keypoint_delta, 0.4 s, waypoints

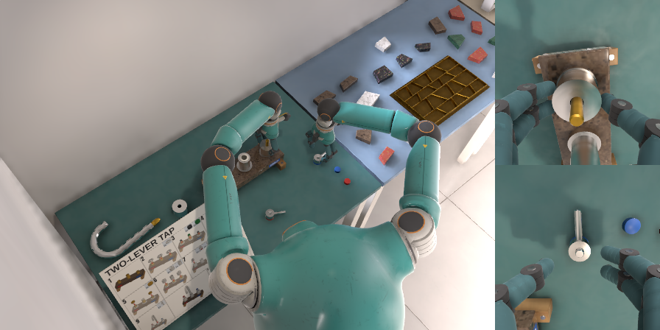R 265 1477 975, 0 100 0, 66 0 -75, 50, tips 0 -34 146, 12 33 147, -12 33 147. L 79 1441 973, 0 100 0, 47 0 -88, 45, tips 0 32 145, 12 -31 146, -12 -30 146. Base. Camera 1545, 1 85 53, 100 -1 0

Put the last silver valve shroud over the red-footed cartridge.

R501500500502501497496501503t500500500i500500500m500500500 L490460489507501486493499518t500508500i500492500m500491500 B500500500
